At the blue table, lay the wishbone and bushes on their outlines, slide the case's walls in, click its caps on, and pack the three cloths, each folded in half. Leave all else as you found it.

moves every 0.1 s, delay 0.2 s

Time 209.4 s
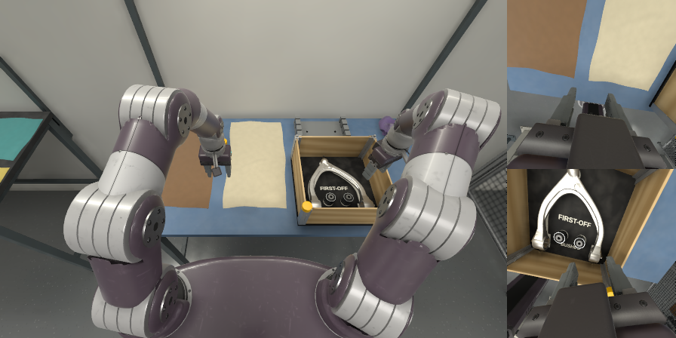C557 R603670364500600499589500545056e579567318 L469676364500600500600500501056e462566319 E500556

R486499514500493501500 L455502516
R487499515501493500500 L456502516
R487499514501492500500 L456502515
R487499514500492500500 L455501516
R487500514500493500500 L456502516
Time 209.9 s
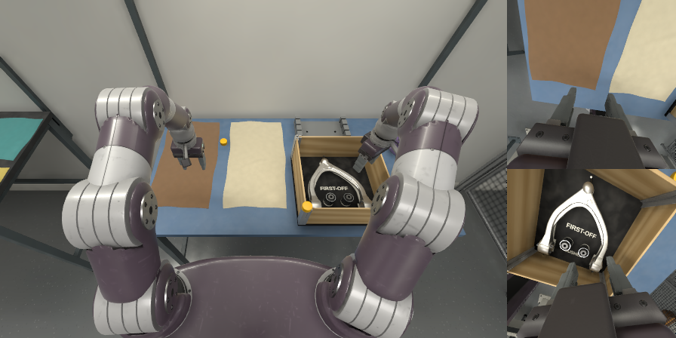C557 R596670372499600500582501557056e575570322 L446677373500600500600500501056e450570324 E500556

R487499514501493500500 L457502516
R488499513501493500500 L460502515
R491499510500494500500 L466501512
R493500506500496500500 L476501508
R496499504501498500500 L486500505
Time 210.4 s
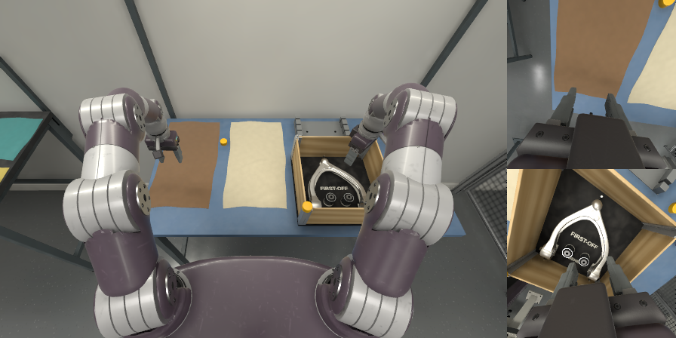C557 R590670380500600500573500568056e572573326 L424678381500600500600500501056e437578328 E500556

L494499502
hold
hold
hold
hold
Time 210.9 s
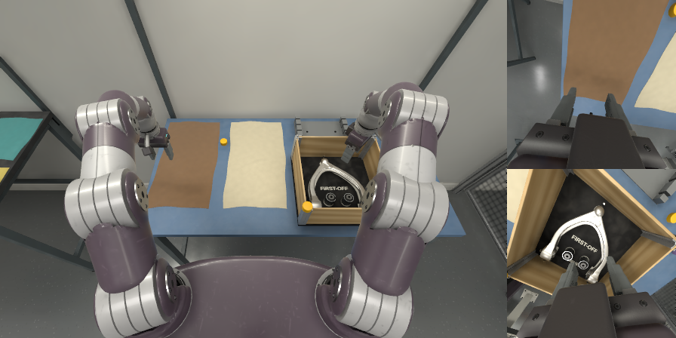C557 R588670383500600500571500571056e571574327 L417679384500600500600500501056e433581329 E500556

hold
R501500499 L501499499
hold
R500499499
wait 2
B502498500
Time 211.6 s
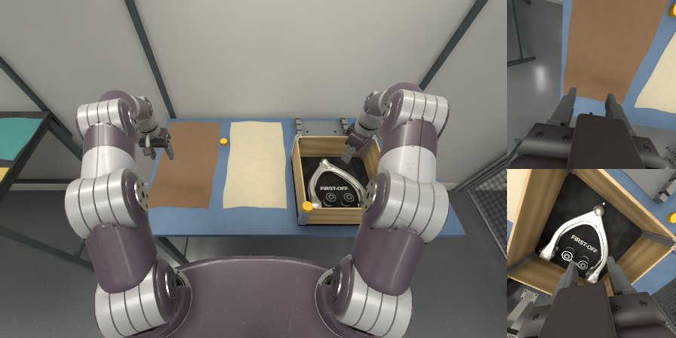C557 R588671383500600500571500571056e571574328 L417679384500600500600500501056e434581329 E500556

B508492500
B517484500
B525475500
B532468500
B539461500
B544457500
